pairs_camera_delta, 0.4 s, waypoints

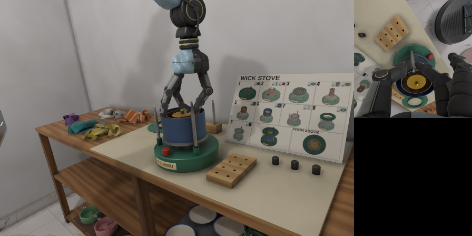R 49 -40 743, 7 96 28, -99 10 -9, 6, tips 0 -15 176, 30 95 176, 0 14 178, -30 94 176. Camera 419, -12 -95 -28

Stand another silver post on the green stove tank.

position x=+2 y=+15 z=+5 grip=-6 thumb thumb_x=+0 thumb_y=+13 thumb_z=-5 index index_x=+0 index_y=+0 index_z=+0 middle middle_x=+0 middle_y=-22 middle_z=-10 ring ring_x=+0 ring_y=+0 ring_z=-1
